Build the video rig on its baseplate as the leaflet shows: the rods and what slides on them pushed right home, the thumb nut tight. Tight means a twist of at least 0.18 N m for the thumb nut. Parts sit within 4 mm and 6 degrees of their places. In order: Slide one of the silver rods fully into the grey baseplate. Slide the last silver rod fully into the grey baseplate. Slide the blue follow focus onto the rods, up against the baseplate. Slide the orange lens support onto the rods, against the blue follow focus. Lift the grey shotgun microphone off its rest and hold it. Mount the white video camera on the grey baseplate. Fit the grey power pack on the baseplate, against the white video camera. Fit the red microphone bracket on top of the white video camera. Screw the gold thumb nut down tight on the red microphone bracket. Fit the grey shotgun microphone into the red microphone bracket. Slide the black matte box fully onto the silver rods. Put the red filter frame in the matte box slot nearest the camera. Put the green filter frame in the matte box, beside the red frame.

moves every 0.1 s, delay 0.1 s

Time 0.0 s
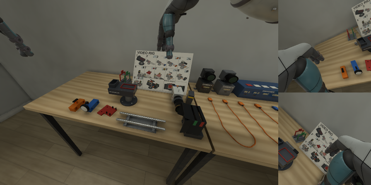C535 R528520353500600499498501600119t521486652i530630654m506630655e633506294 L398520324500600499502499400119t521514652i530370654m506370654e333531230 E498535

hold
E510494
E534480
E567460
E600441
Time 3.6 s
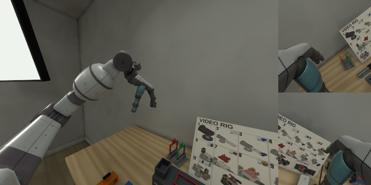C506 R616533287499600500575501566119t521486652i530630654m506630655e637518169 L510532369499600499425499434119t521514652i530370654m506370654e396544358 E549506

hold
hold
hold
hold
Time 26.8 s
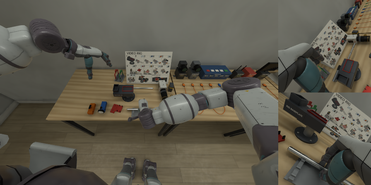C554 R508673332500598517502483598009t522541653i533570654m509570654e616585309 L445593357500600501438501421119t521514652i530370654m506370654e335540269 E508554

R500493500m498485493
R500485501
R502474503e505484504
R505465507e508476505
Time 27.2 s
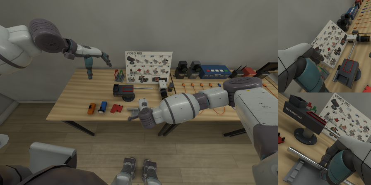C554 R508670332500598518502482598008t521541652i533570655m509570654e616583310 L445593357500600501438501421119t521514652i530370654m506370654e335540269 E508554

R509455515e514467503
R513450523e519461500
R516449528e522457497
R518453529e522460494
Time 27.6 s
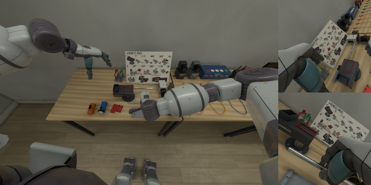C554 R512652338500598518502482598008t521541652i533570655m509570654e622570311 L445593357500600501438501421119t521514652i530370654m506370654e335540268 E508554

R519464532e521467491
R520478533e518476490
R518493531e514486491
R516506526e510496492
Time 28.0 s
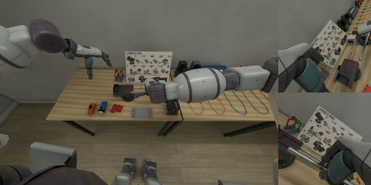C554 R520637351500598517501483598008t521541652i533570655m509570654e631556307 L445593358500600501438501421119t521514652i530370654m506370654e335540269 E508554

R511519518501499500500e505507495
R507529510e501515497
R503534504e497520499
R501530502e495518499
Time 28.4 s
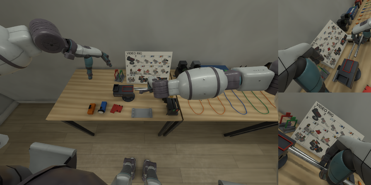C554 R525644359500599517501483599008t521541652i533570655m509570654e633558305 L445593357500600501438501421119t521514652i530370654m506370654e335540268 E508554

R500525500e495515499
R500520499e497512500
R500511499e498507500
hold
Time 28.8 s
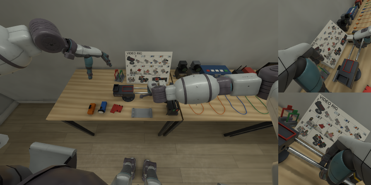C554 R525655360500598518501482598008t521541652i533570655m509570654e632564305 L445593357500600501438501421119t521514652i530370654m506370654e335540269 E508554

hold
hold
hold
R500500500
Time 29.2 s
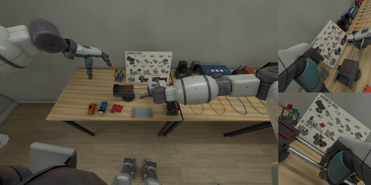C554 R525656360500598518501482598008t521541652i533570655m509570654e631565305 L445593357500600501438501421119t521514652i530370654m506370654e335540269 E508554

R497500500
R491501499499501500500
R488500499
R488500499500501500500
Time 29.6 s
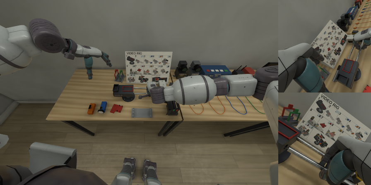C554 R522656360500599517502483598008t521541652i533570655m509570654e630566306 L445593357500600501438501421119t521514652i530370654m506370654e334540269 E508554

R493500500
hold
R496499499
hold
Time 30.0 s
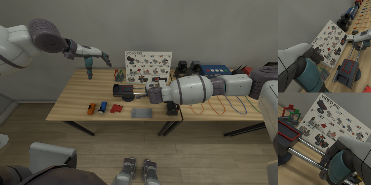C554 R520656360500598517503483598008t521541652i533570655m509570654e627567307 L445593357500600501438501421119t521514652i530370654m506370654e334540269 E508554

hold
R499499500
R503499500e503496498
R506499500e505496497
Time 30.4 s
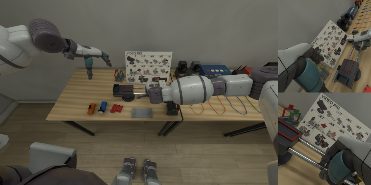C554 R521656360500598517502483598008t521541652i533570655m509570654e628567307 L445593357500600501438501421119t521514652i530370654m506370654e335540268 E508554

R507499500501500500500e505497496
R505500500
hold
R501500500t505529489m498484492
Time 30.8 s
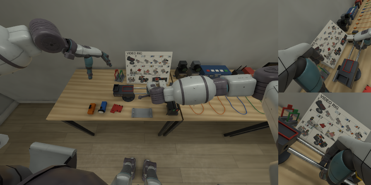C554 R523656360500598518502482598008t521541652i533570655m509570654e630566306 L445593357500600501438501421119t521514652i530370654m506370654e335540269 E508554

hold
R499499499
R496498498
R493498498499500501500
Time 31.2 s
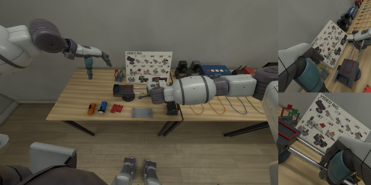C554 R523656360500598518502482598008t522541653i533570655m509570654e630566306 L445593357500600501438501421119t521514652i530370654m506370654e335540269 E508554

R492499498
R493499499
R495499500
hold
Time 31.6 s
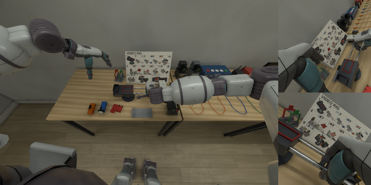C554 R521656359500598517503483598008t521541652i533570655m509569654e628567307 L445593357500600501438501421119t521514652i530370654m506370654e334540269 E508554

R496499500500500500500
hold
hold
R499499500
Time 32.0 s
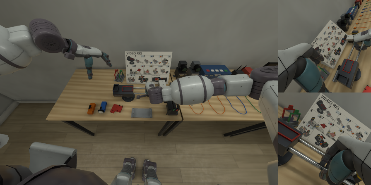C554 R521656359500598517503483598008t521541652i533570655m509570654e628567307 L445593357500600501438501421119t521514652i530370654m506370654e334540269 E508554

R502499500
R505499500
R506499500501500500500e505496497
R505499500
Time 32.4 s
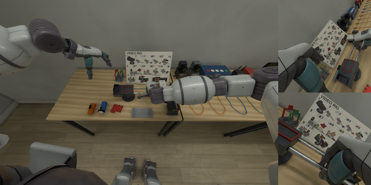C554 R522656359500598517503483598008t522541653i533570655m509570654e629567306 L445593357500600501438501421119t521514652i530370654m506370654e335540269 E508554

hold
hold
hold
R496501502499498500500
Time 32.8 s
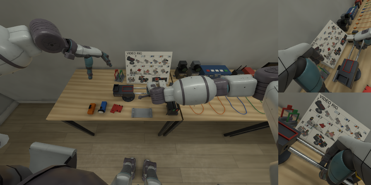C554 R523656359500598518503482598008t522541653i533570655m509569654e630566306 L445593357500600501438501421119t521514652i530370654m506370654e335540269 E508554

R493502503499497500500
R492502502
R493501501500499500500
hold
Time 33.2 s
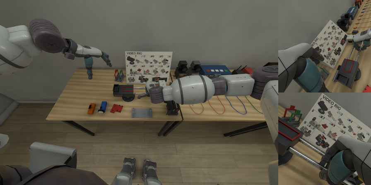C554 R521657360499599517500483599008t521541652i533570655m509570654e629566307 L445593358500600501438501421119t521514652i530370654m506370654e335540269 E508554

R495499499
R495499499
hold
hold
